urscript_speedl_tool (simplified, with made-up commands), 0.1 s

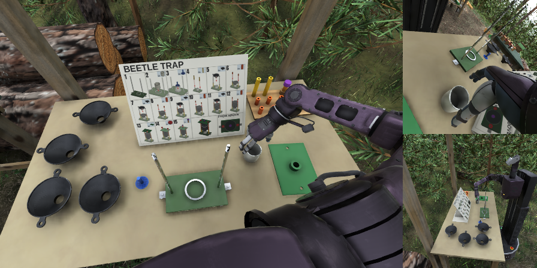R 184 546 311, 0 100 0, -92 0 -40, 81, tips 13 -10 103, 20 89 104, 5 90 105, -8 34 56, -18 33 50. Base. Camera 632, 0 84 55, 100 0 0

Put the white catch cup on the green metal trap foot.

speedl(in_tool([-0.002, 0.000, 0.071, 0.00, 0.00, 0.00]), a=5)
rq_move(14)
set_thumb([0.000, 0.000, 0.000])
set_index([0.000, 0.000, 0.000])
set_middle([0.000, 0.000, 0.000])
set_ring([0.000, 0.000, 0.000])
set_little([0.000, 0.000, 0.000])
set_base([0.000, 0.000, 0.00])
